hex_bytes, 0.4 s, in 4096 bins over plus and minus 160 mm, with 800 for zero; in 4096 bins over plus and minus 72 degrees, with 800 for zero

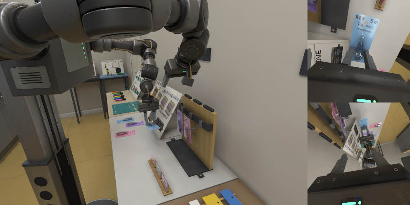R 74 152 629, -20 71 67, -96 0 -29, 72. L -40 423 821, 6 98 -18, -95 0 -31, 32. Base. Camera 543, -2 34 94, 100 5 0

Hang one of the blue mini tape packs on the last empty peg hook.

7F9803819800800800575B0470E3BC7FF9DF806C0C800800800
